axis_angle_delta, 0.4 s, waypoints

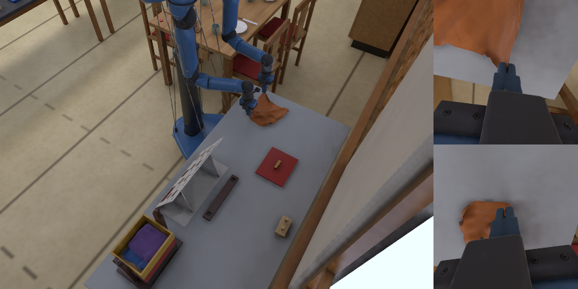R 410 -82 84, 10 9 -99, -100 0 -10, 2. L 395 135 89, 10 -8 -99, -99 -2 -10, 2. Base. Camera 957 -1233 1531, -33 48 -82, 83 56 0

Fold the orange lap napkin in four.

right position: -1.9 -0.1 -1.4; rotation: -0.02 -1.00 0.01 1.2; gripper: 0.0
left position: -1.9 0.0 -1.6; rotation: 0.00 -0.95 0.31 1.6; gripper: 0.0
base: 0.0 0.0 0.0
